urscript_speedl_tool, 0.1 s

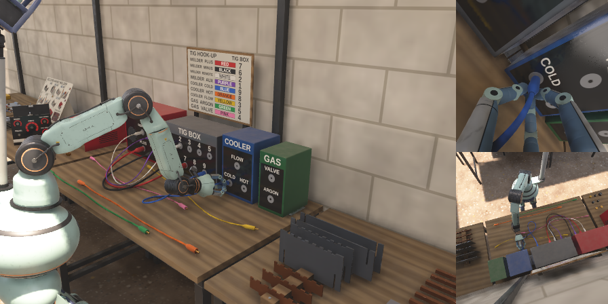R -16 720 1639, 68 29 67, 71 -48 -52, 8, tips 0 -15 146, 1 9 145, -10 2 144. Base. Camera 782, 0 33 94, 100 -1 0

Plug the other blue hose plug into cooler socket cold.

speedl(in_tool([0.005, 0.002, 0.034, 0.00, 0.00, 0.00]), a=5)
rq_move(240)
set_thumb([0.000, 0.000, 0.000])
set_index([-0.016, -0.010, -0.001])
set_middle([0.000, 0.000, 0.000])
set_base([0.000, 0.000, 0.00])
